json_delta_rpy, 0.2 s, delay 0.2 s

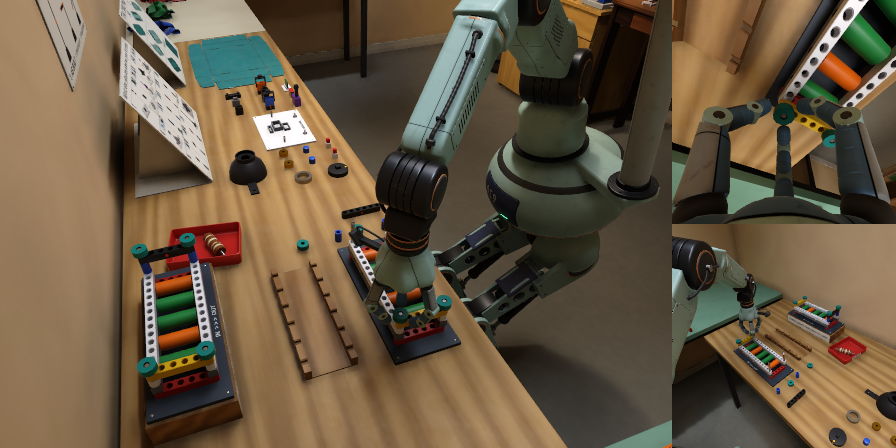R 436 370 79, 0 0 -100, -99 -12 0, 34, tips 0 -25 146, 22 12 146, -22 12 147. Base. Camera 647 838 683, -17 -75 -64, -97 25 -3

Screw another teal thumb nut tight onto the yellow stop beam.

{"arm": {"grip": 0.23, "thumb": {"thumb_x": 0.0, "thumb_y": 3.1, "thumb_z": -0.2}, "index": {"index_x": -2.1, "index_y": -1.0, "index_z": -0.2}, "middle": {"middle_x": 2.7, "middle_y": -1.0, "middle_z": -0.3}}}
